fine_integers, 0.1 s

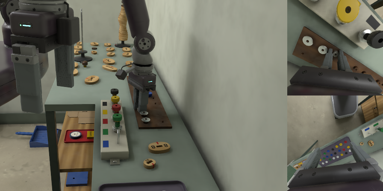R 353 -215 264, 0 0 -100, 0 100 0, 94. L 401 273 23, -1 0 -100, -69 72 0, 20. Base. Camera 572 -602 442, -17 91 -39, 98 20 5
35284,-21531,26427,0,-31396,-3,9400,40143,27280,2296,11730,-29049,-27,2029,0,0,0

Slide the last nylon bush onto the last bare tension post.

35283,-21533,26427,1,-31387,-11,9400,40124,27301,2228,11734,-29053,-25,1204,-15,-1,-1
